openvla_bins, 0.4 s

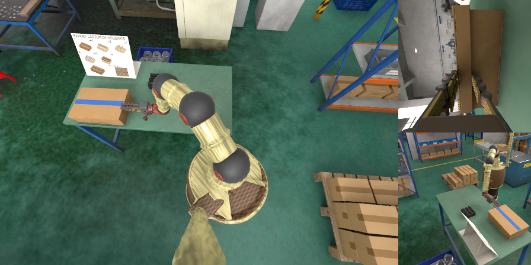R -511 -170 1074, -99 -4 13, 11 40 91, 33. Base. Camera 1020, 1 -39 -92

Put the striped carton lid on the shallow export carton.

128 135 145 128 121 131 1 128 128 128
